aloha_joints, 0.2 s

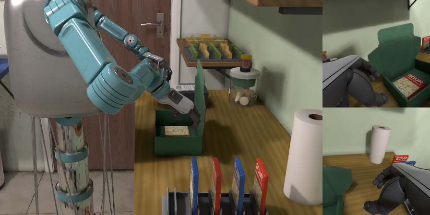R joints 34 61 -70 134 10 -80 134, 384 -230 187, 30 41 -86, 67 -73 -11, 45, tips 15 17 124, 21 77 125, 4 77 125. L joints 27 74 -63 114 92 -10 3, 378 221 182, 0 -57 -82, -93 30 -21, 44, tips 15 -17 125, 21 -76 125, 4 -76 125. Torso joints 546. Base. Camera 62 -1384 702, 19 91 -37, 98 -20 1
[0.479, 1.285, -1.095, 1.983, 1.614, -0.168, 0.057, 0.46, 0.015, -0.017, 0.125, 0.021, -0.076, 0.125, 0.004, -0.076, 0.125, 0.602, 1.071, -1.219, 2.341, 0.168, -1.392, 2.338, 0.47, 0.015, 0.017, 0.124, 0.021, 0.077, 0.125, 0.004, 0.077, 0.125, 0.546, 0.000, 0.000, 0.000]

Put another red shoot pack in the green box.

[0.480, 1.286, -1.095, 1.984, 1.612, -0.169, 0.060, 0.46, 0.016, -0.017, 0.124, 0.021, -0.076, 0.125, 0.004, -0.076, 0.125, 0.601, 1.315, -1.224, 2.291, 0.209, -1.026, 2.210, 0.47, 0.015, 0.017, 0.124, 0.021, 0.077, 0.125, 0.004, 0.078, 0.125, 0.546, 0.000, 0.000, 0.000]
